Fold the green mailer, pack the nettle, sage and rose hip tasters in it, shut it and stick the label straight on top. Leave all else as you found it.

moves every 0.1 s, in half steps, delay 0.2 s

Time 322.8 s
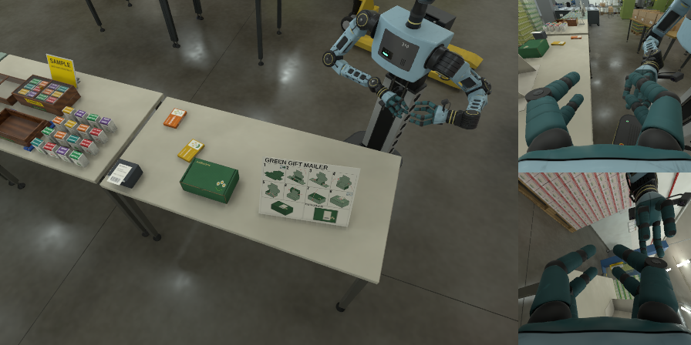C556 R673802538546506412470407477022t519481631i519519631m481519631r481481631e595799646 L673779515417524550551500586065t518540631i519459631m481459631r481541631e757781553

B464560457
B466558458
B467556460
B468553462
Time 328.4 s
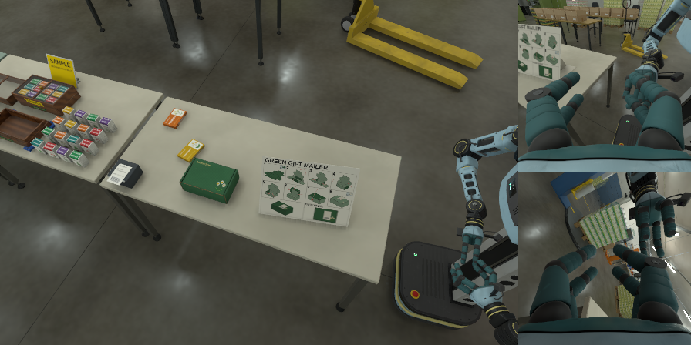C556 R681802345457507410464407511022t519481631i519519631m481519631r481481631e725799472 L663779331490524597599500510065t518540631i519459631m481459631r481541631e746781287

B509567472
B509566472
B508566473
B507565473
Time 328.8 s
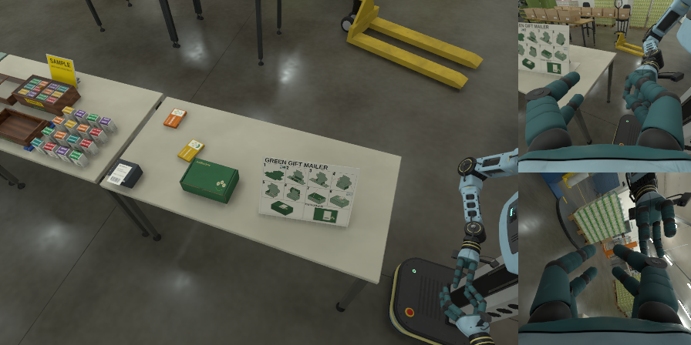C556 R666802324449507414465407514022t519481631i519519631m481519631r481481631e721799446 L647779311498524597600500502065t518540631i519459631m481459631r481541631e725781259

B508564474
B508563474
B507561475
B507559475
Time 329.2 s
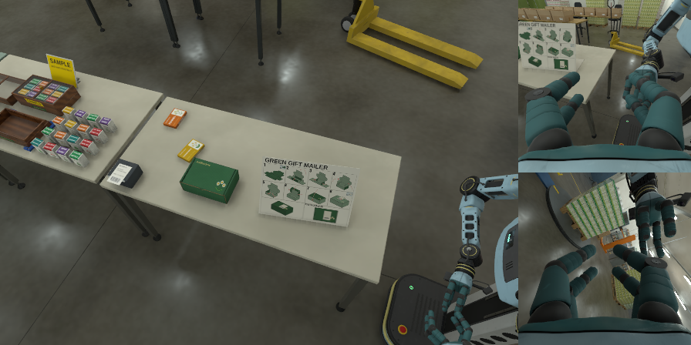C556 R650802304442507419466407516022t519481631i519519631m481519631r481481631e715799421 L630779293506524597600500493065t518540631i519459631m481459631r481541631e704781235

B507558476
B507556477
B507554477
B506553478
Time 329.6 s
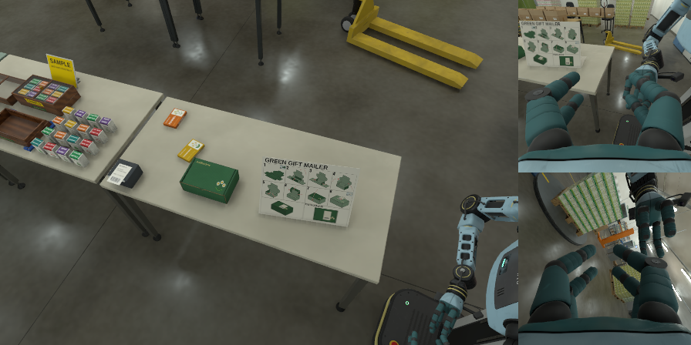C556 R634802287436507423468407519022t519481631i519519631m481519631r481481631e707799399 L613779278514524596599500486065t518540631i519459631m481459631r481541631e682781214

B505551479
B505548480
B506546481
B505544482
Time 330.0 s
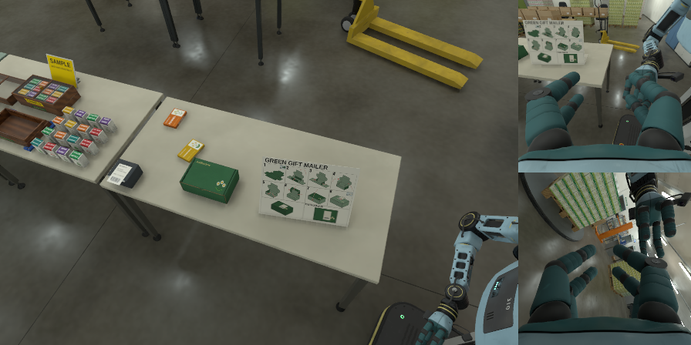C556 R619803273431507428469407521022t519481631i519519631m481519631r481481631e699799380 L598779266520524595598500479065t518540631i519459631m481459631r481541631e662781197

B505541483
B505538484
B504536485
B503534486
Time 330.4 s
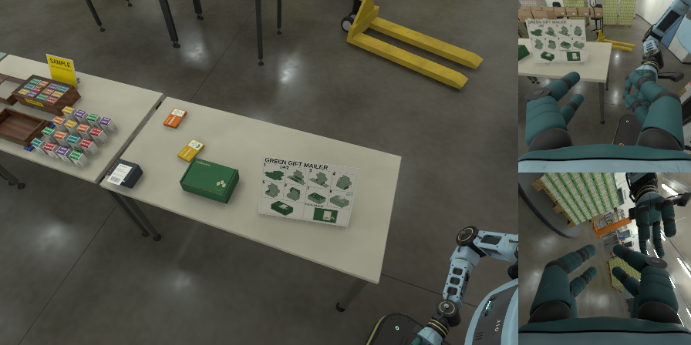C556 R606802263428507431470407523022t519481631i519519631m481519631r481481631e692799365 L584779256525524594597500474065t518540631i519459631m481459631r481541631e644781184

B503531487
B503527488
B503525490
B503522491
